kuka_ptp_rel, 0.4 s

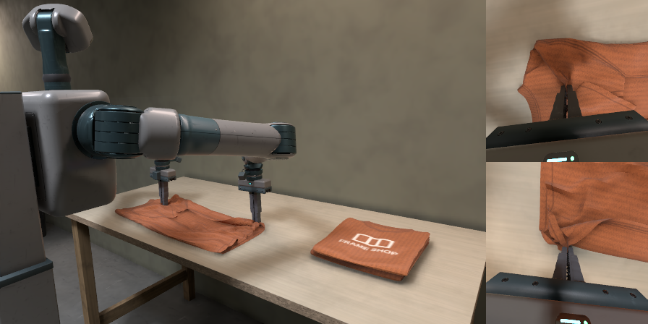R joints 82 25 -101 80 -96 77 -123, 679 -150 15, 0 -5 -100, 1 100 -5, 3. L joints 85 48 -107 99 82 -73 -128, 603 322 18, 0 4 -100, 0 -100 -4, 4. Torso joints 712. Base. Camera -355 -938 503, 76 62 -19, 63 -78 -3

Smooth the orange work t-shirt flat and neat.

R: PTP_REL {A1 0.57, A2 0.58, A3 0.39, A4 1.09, A5 0.18, A6 0.12, A7 0.89}
R: GRIP(5.0)
L: PTP_REL {A1 0.48, A2 0.34, A3 0.53, A4 -0.24, A5 0.96, A6 -0.30, A7 -0.94}
L: GRIP(6.2)
